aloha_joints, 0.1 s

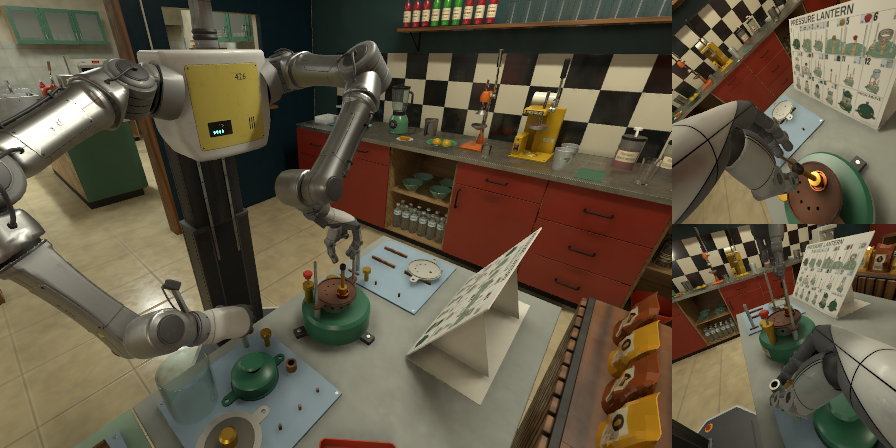R joints 54 65 -113 89 0 40 97, 431 -241 138, -58 44 -69, 62 78 -3, 5, tips 16 33 135, 18 58 136, 7 49 68, -11 47 60. L joints 98 13 -112 78 -89 86 -22, 546 4 239, 0 0 -100, -25 -97 0, 29, tips 15 -27 134, 26 -73 135, 7 -73 135, -11 -44 71. Torso joints 902. Base. Camera 980 -506 700, -59 65 -48, 74 67 0
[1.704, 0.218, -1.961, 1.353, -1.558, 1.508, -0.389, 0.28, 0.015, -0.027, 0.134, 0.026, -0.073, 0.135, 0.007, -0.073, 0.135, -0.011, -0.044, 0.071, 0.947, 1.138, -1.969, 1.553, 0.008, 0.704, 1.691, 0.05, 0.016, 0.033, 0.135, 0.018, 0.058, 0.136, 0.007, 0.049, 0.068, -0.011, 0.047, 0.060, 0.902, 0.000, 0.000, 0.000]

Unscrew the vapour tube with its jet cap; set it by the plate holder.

[1.704, 0.219, -1.961, 1.353, -1.558, 1.507, -0.390, 0.28, 0.015, -0.028, 0.134, 0.025, -0.073, 0.135, 0.006, -0.073, 0.135, -0.011, -0.044, 0.071, 0.976, 1.093, -2.004, 1.485, -0.011, 0.785, 1.710, 0.00, 0.015, 0.045, 0.132, 0.020, 0.047, 0.132, 0.007, 0.049, 0.068, -0.011, 0.047, 0.060, 0.902, 0.000, 0.000, 0.000]
